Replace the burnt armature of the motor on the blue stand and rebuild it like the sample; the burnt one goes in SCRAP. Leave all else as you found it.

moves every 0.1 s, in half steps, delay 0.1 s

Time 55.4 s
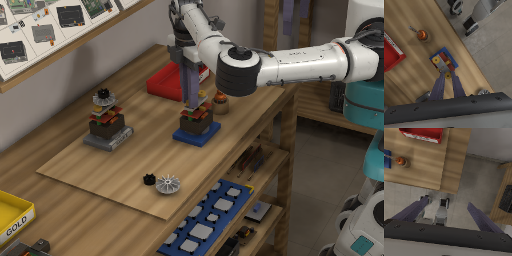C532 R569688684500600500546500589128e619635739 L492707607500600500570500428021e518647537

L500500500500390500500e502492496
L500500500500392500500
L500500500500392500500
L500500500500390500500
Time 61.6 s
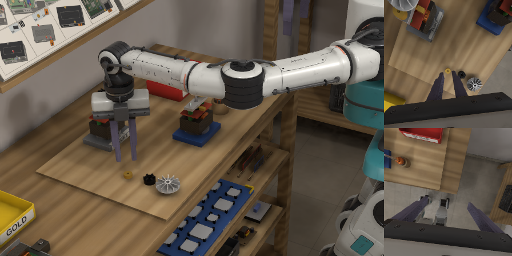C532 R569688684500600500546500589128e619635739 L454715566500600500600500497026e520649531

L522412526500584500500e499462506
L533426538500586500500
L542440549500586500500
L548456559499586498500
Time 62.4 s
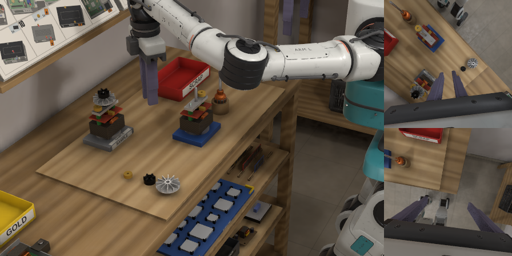C532 R569688684500600500546500589128e619635739 L473691589499600500524500403026e520641534

L566500579501570497500
L566500579502572499500
L566500579502570499500
L564500575502566499500
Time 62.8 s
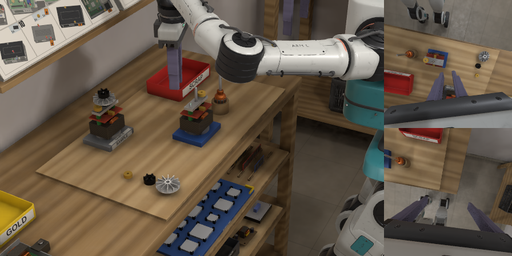C532 R569688684500600500546500589128e619635739 L488690606500600500469500405026e518640541

L558502570500564500500e491492542
L544510552500554500500
L529518533501542497500
L514526515501526497500
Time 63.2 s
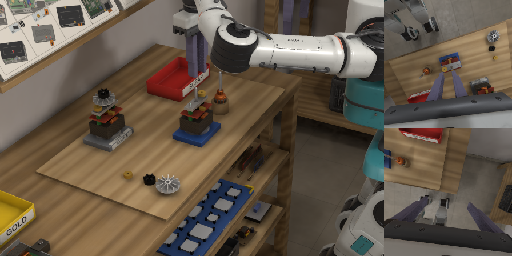C532 R570688684500600500546500589128e619635739 L499692619500600499431499428026e516640549

L502526503502512499500
L500516500
hold
hold
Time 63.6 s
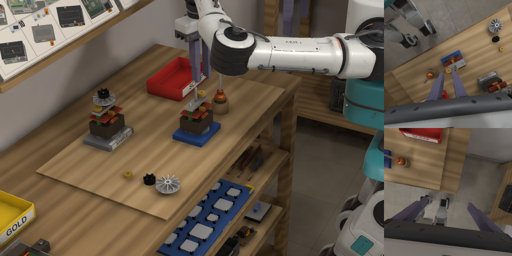C532 R569688684500600500546500589128e619635739 L500696621500600500424500435026e516642548

L499500498500500500500
hold
hold
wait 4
L500516500
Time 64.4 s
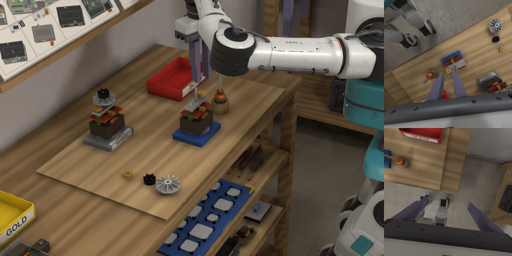C532 R569688684500600500546500589128e619635739 L500696620500600500424500435026e516642548

L500530500
L499540498
L499544498
L499540498
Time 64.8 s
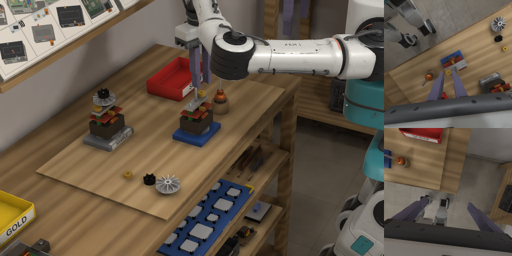C532 R569688684500600500546500589128e619635739 L500703620500600500424500435026e516646547

L500528500
L500514500
hold
hold
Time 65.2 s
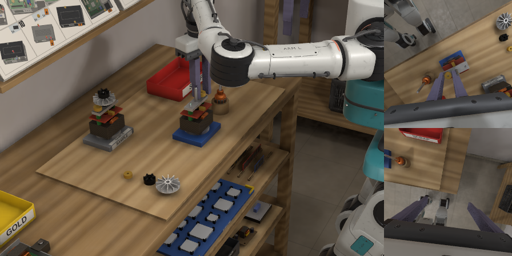C532 R569688684500600500546500589128e619635739 L500708620500600500424500435026e516648547

L500498500500500500485
hold
hold
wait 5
L500500500500454500500e500494500
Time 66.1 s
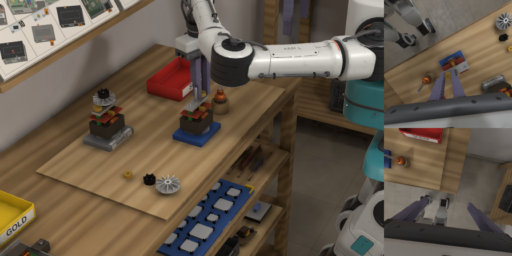C532 R569688684500600500546500589128e619635739 L500708620500600500424500435020e516648547

L500500500500408500500
L500500500500392500500
L500500500500390500500e501492502
L500500500498390501500
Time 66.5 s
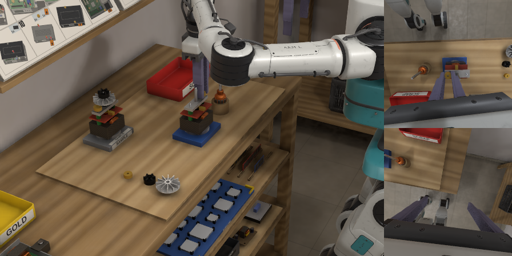C532 R569688684500600500546500589128e619635739 L500708620500600500480500402020e516646547

L500500500498392501500
L500500500500392500500
L500500500500390500500e500494500
L500500500500390500500
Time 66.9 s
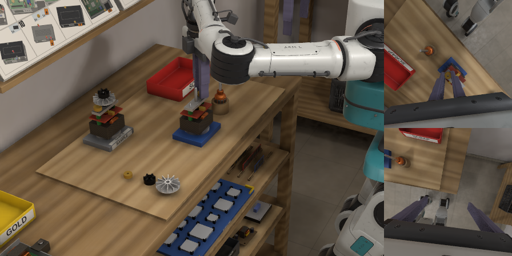C532 R569688684500600500546500589128e619635739 L500708620500600500559500420020e516646547

L500500500500392500500
L500500500500392500500e500496500
L500500500500390500500
L500500500500390500500e502490499
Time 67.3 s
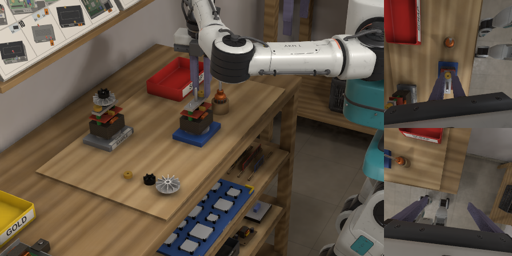C532 R569688684500600500546500589128e619635739 L500708620500600500600500490020e516645547

L500502500500390500500
L500502500500392500500
L500502500500392500500
L500502500500390500500e500496500
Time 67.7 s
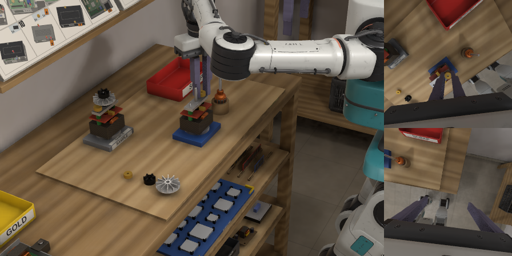C532 R569688684500600500546500589128e619635739 L500708620500600500574500567020e516644547

L500502500500390500500
L500502500500392500500
L500502500500392500500e502492499
L500502500500390500500
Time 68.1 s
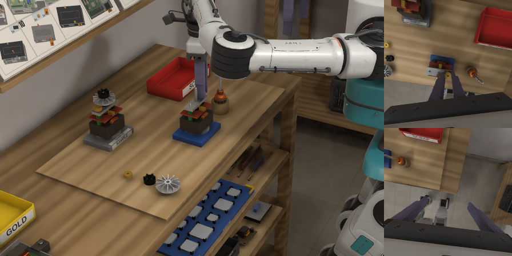C532 R570688684500600500546500589128e619635739 L500708620500600500500500600020e516643547

L500502500500390500500
L500502500500392500500e500496500
L500502500500400500510
L500502500500438500506
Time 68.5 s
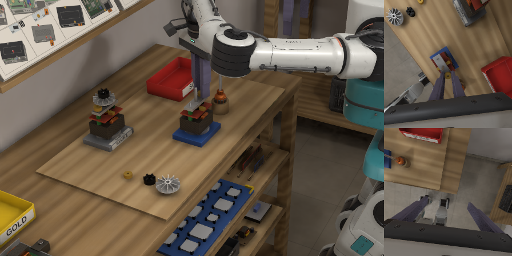C532 R569688684500600500546500589128e619635739 L500708620500600500426500568020e516642547

L500502500500478500500
hold
L500500500500508500500
L500498500500546500500
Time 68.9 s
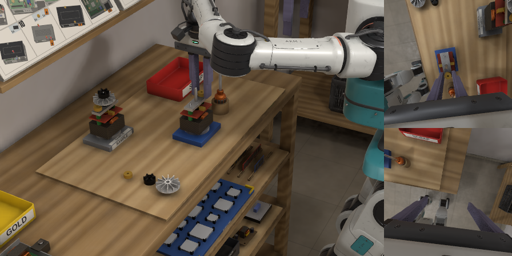C532 R569688684500600500546500589128e619635739 L500708620500600500415500553026e516642547

L500498500500584500500e500500500
L500500500500602500500
L500500500500606500500
L500500500500606500500e500502500
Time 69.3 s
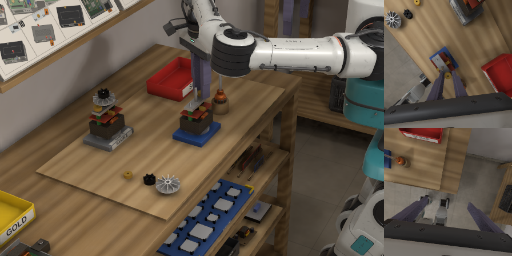C532 R569688684500600500546500589128e619635739 L500708620500600500463500593026e516643547

L500500500500606500500
L500500500500606500500
L500500500500604500500
R500500500 L498500501500604500500e500500500
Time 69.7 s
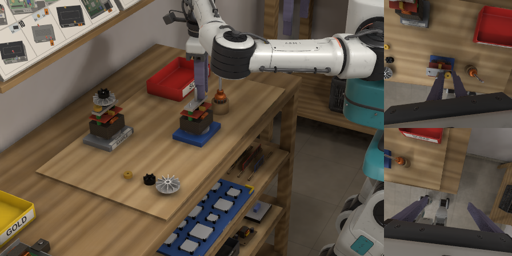C532 R569688684500600500546500589128e619635739 L500708620500600500542500591026e516644547

L500500500500606500500
L500500500500606500500
L500500500500606500500
L500500500500606500500e500500500
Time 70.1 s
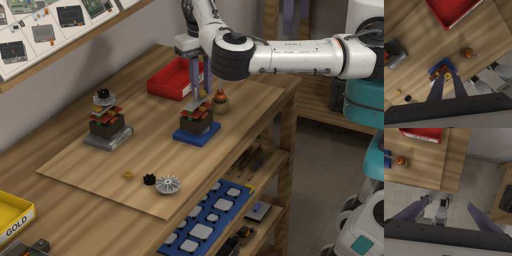C532 R570688684500600500546500589128e619635739 L500708620500600500595500532026e516645547

L500500500500606500500
L500500500500604500500
L500500500500604500500e500502500
L500500500501606502500
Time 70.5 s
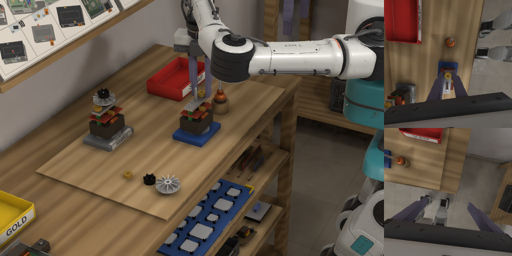C532 R570688684500600500546500589128e619635739 L500708620501600500589500454026e516646547

L500500500501606502500
L500500500500606500500e500500500
L500500500500606500500
L500500500500604500500
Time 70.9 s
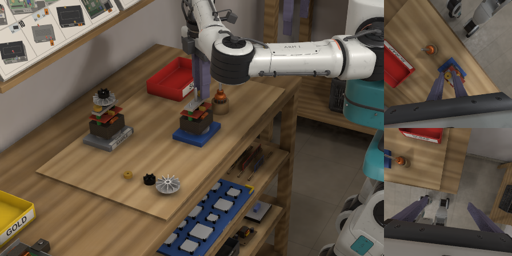C532 R569688684500600500546500589128e619635739 L500708620500600500527500404026e516646547

L500500500500604500500
L500500500500606500500e500500500
L500500500500606500500
L500500500500606500500
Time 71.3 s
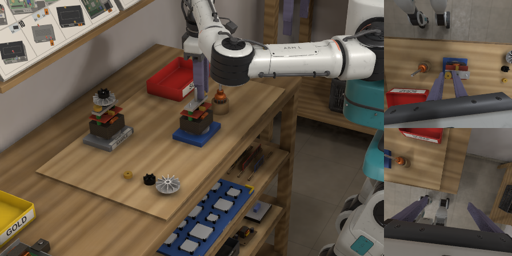C532 R569688684500600500546500589128e619635739 L500708620500600500450500414026e516647547

L500500500500598500500
L500500500500560500500
L500500500500520500500e500496500
hold
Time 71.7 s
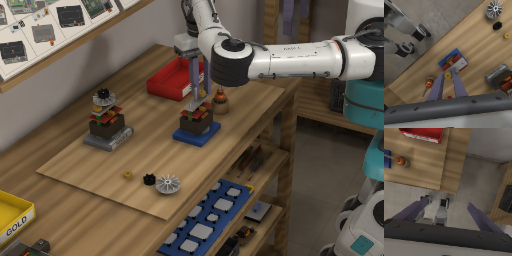C532 R569688684500600500546500589128e619635739 L500708620500600500411500455026e516648547

L500500500500500500485
hold
hold
hold
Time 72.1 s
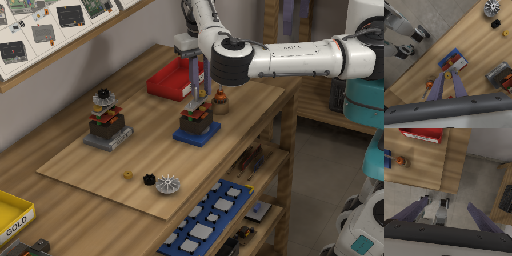C532 R570688684500600500546500589128e619635739 L500708620500600500411500455021e516647547

hold
hold
L500500500500454500500
L500500500500408500500e500498500
L500500500500392500500
